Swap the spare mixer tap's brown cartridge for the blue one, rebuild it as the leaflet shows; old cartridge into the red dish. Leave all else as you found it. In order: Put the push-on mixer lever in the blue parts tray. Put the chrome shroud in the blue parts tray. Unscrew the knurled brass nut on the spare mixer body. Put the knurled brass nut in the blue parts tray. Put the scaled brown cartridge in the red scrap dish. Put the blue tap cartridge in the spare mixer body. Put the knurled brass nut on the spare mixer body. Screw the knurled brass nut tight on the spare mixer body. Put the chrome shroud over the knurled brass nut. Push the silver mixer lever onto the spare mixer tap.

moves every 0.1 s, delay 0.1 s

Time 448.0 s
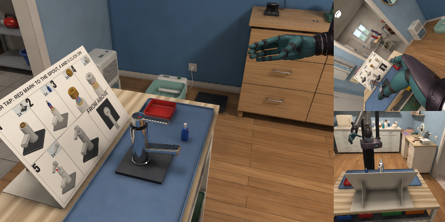C534 R570577440413517454457517589096t515488623i521606624m504606625r487607622l472604602e646495393

hold
B505500500
B518500500
B535501500
B547501501
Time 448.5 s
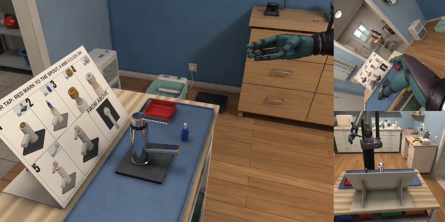C534 R565577440412516454457517589096t515488623i521606624m504606625r487607622l472604602e640495393

B552502501
B548501501
B536501500
B519500500
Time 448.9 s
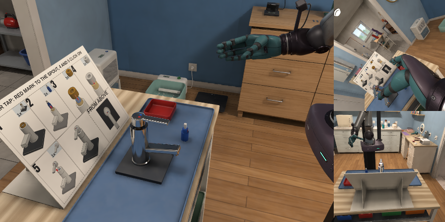C534 R543577441413517454457517588096t515488623i521606624m504606625r487607622l472604602e620495394

hold
hold
hold
hold
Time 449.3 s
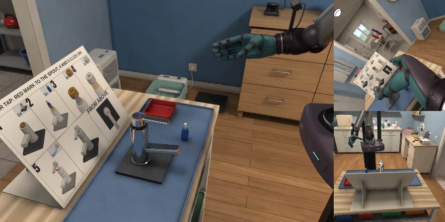C534 R543577441413516454457517589096t515488623i521606624m504606625r487607622l472604602e619495394

hold
hold
hold
hold
hold
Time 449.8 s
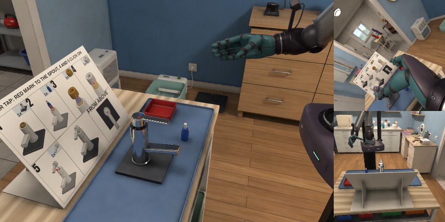C534 R543577441413517454457517589096t515488623i521606624m504606625r487607622l472604602e619495394

Ri501500500r500487501l500497502
Ri502500500m501500500r500460494l502476507
Rm502500500r502439468l506444494
Ri502500500m502500500r503448451l507438465
Rr502474452l505460454
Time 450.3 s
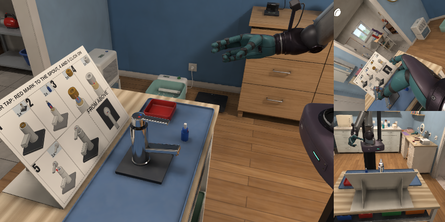C534 R543577441413517454457517589096t515488623i523605624m506606625r489546594l477549597e619495394

Rr501495473l502489463
Rr500500490l500501487
Rl501500497
Rr500500499l501500498
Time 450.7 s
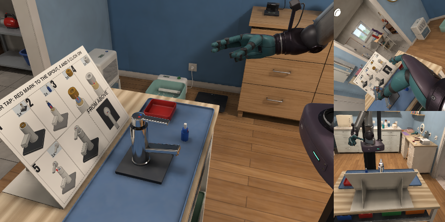C534 R543577441413517454457517589096t515488623i524605624m506606625r490540567l479538562e619495394

R498502501500500499500
R495504503499500497500
R491507506498500494500l500501499
R487509508498500492500
R482512510498500489500
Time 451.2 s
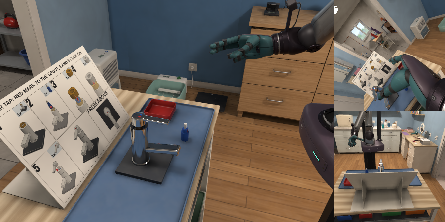C534 R540579443414520454458520588096t515488623i524605624m506606625r490540566l479539560e618495395

R477513512498500487500
R473515514498501485500
R469515515499502484500
R464515516500504483500
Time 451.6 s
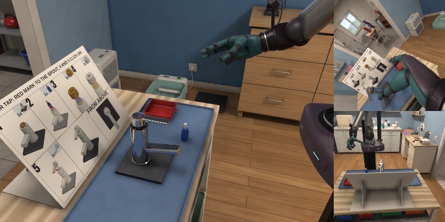C534 R533584447417531453461528588096t515488623i524605624m506606625r490540566l479539560e616495398

R459513515501506483500
R455512514503507483500
R451509512505508484500
R448507508507509484500
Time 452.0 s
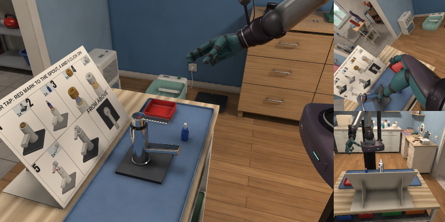C534 R519589451422547459473533590096t515488623i524605624m506606625r490540566l479539560e611495402

R446505502508510485500
R446504495510510487500
R447503487511510488500e475505514
R450503479511510488500e474506515
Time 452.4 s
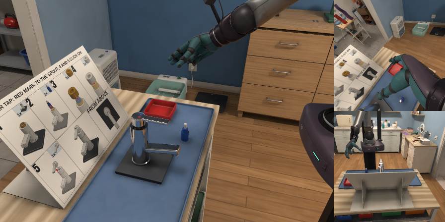C534 R503591452427562472486527595096t515488623i524605624m506606625r490540566l479539560e603496406

R455503472511510489500e473507517
R460502465510509489500e472508516
R466501459510509489500e471509515
R472498455509509490500e471511514
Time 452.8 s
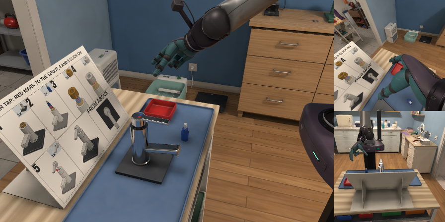C534 R489593442433573487499517599096t515488623i524605624m506606625r490540566l479539560e595499411

R479496452508509490500e471511514
R485493450506509491500e472512513
R492490450505509491500e473512512
R497488451504509491500e474513511
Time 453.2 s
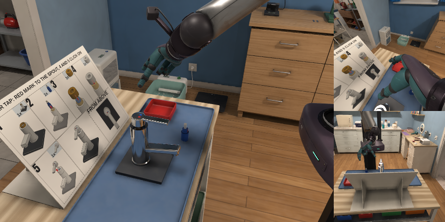C534 R483592428441580499510509599096t515488623i524605624m506606625r490540566l479539560e586502415

R502486453504508491500e475513511
R506485457503508491500e477513510
R510485461502508492500e478513509
R513484465501507492500e480512508
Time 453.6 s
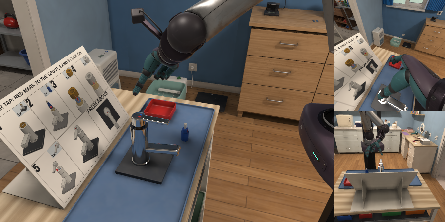C534 R484588414449586507519504598096t515488623i524605624m506606625r490540566l479539560e579506418

R514484469501506493500e482511507
R514485473501506493500e484510506
R513487478500505494500e486510504
R511488482500504495500e489508503
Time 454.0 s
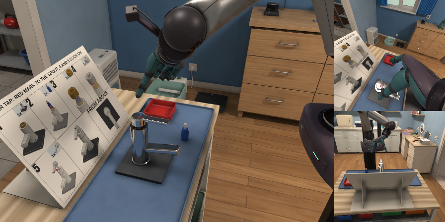C534 R489583405456589511526501597096t515488623i524605624m506606625r490540566l479539560e574509420

R510490487500503496500e491507503
R508492491500502497500e493505502
R506495495
hold
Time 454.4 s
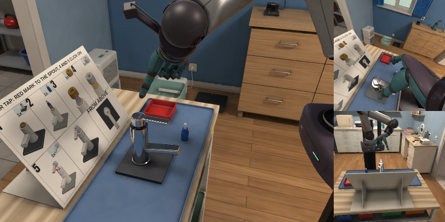C534 R491581401460591512529500596096t515488623i524605624m506606625r490540566l479539560e572511421

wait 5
R502499501
hold
hold
R502499501
hold
hold
R498504502t500505501i500492501m500495500
R495509503
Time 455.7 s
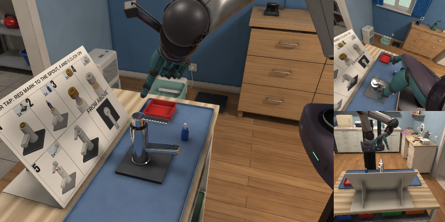C534 R492580401460591512529500596096t515488623i524605624m506606625r490540566l479539560e572511421

R491515504500500499500i500493501m500495500
R489518504t500507500i500495500m500495500
R489519505i500495500m500495500
R489520505t500506500m500495500
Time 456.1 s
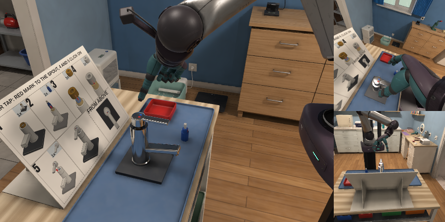C534 R489585402461591512529500596087t515496624i524595626m506599625r490540566l479539560e568514421

R490520505t500506500i500496500m500495500
R490520504t500507500i500496500m500495500
R491520504t500506500i500495500m500495500
R492520504t500506500i500496500m500495500
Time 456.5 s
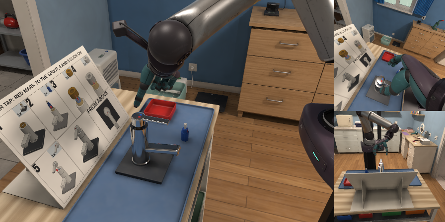C534 R485591403461591512529500596073t515504624i524590626m506593625r490540566l479539560e564517422

R493519503t500506500i500495500m500495500
R495519503t500506500i500495500m500495500
R496518502t500505500i500495500m500495500
R498517502t500505500i500495500m500495500
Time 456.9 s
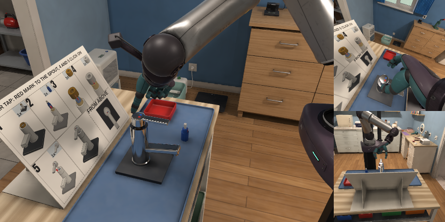C534 R482598404461591512529500596060t515510624i524584625m506587625r490540566l479539560e560520422

R499516501t500504500i500495500m500495500
R501515501t500504500i500495500m500495500
R501514501t500504500i500495500m500495500
R501512501t500504500i500495500m500495500
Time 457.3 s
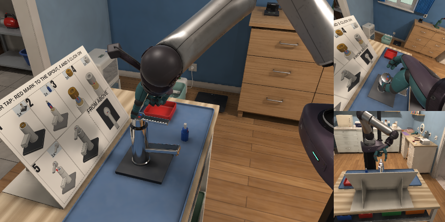C534 R482603404461591512529500596050t515515624i524578626m506581625r490540566l479539560e558522422

R501510500i500495500m500495500
R501509500t500503500i500495500m500495500
R501508500t500503500i500495500m501495500
R501506501t500504500i500494500m501495500
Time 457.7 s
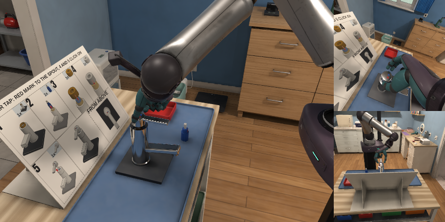C534 R482606404461591512529500596040t515519624i524572626m506575625r490540566l479539560e557523422

R501504501i500494500m500495500
R502503500t500504500i500499500m500495500
Rt500499500m500495500
Rt500503500i499495499m500499500
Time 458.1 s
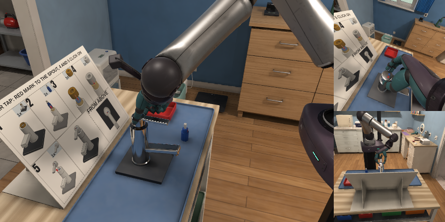C534 R482608404461591512529500596034t515521624i524570626m506570626r490540566l479539560e557524422

Rt500511498i499490498m500495498r500500498l500500498
Rt501519496i498487497m499492497r500500497
Rt502522494i498486496m499491496l501500497
R501499500i498485496m499490496r500500497
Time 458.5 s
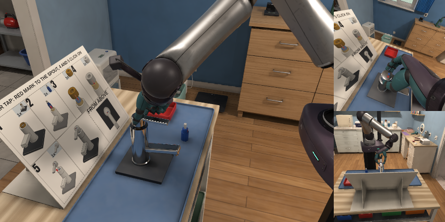C534 R482608404461591512529500596031t515523624i524569626m506568625r490540564l479539558e557524422

R501496500m500490497r500500497l501501497
R501491500
R500480498r500500497l500500498
R498470494l500500498
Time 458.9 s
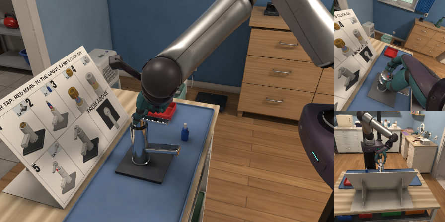C534 R482606404461591512529500596031t515523624i525568626m506568625r490540561l479540555e557523422

R495473484r500501497l500500498
R491484473
R487504463t502515497i498489497m500494498r500501498l500501498e476518480
R483520455t502517496i498488497m500493498r500501498
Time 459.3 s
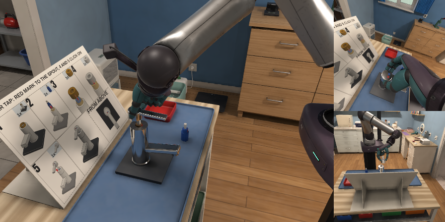C534 R479600397461591512529500596031t515522624i525568626m506568625r490541558l479540553e556523418

R482533451t502520495i498487496m500492497
R482542450t503522494i498486496m500491497r500501499l500501499
R483547452r499501499
R484550454r499502499
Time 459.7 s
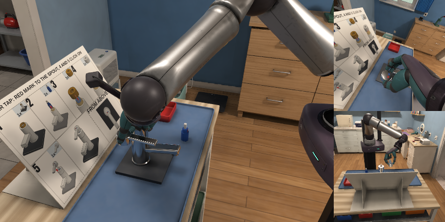C534 R473612382461591512529500596031t515522624i525568626m506567625r490542556l478541551e544534408

R485551456
R486553458
R487553460
R488553464
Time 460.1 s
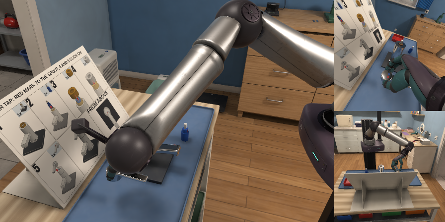C534 R468629368461591512529500596031t515522624i525568626m506567625r490543556l478542551e536548396

R490548471
R493541479
R496530488
R499520494
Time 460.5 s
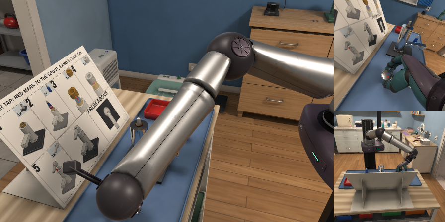C534 R465643360461591512529500596031t515522624i525568626m506567625r490543556l478542551e533560387

hold
hold
hold
hold
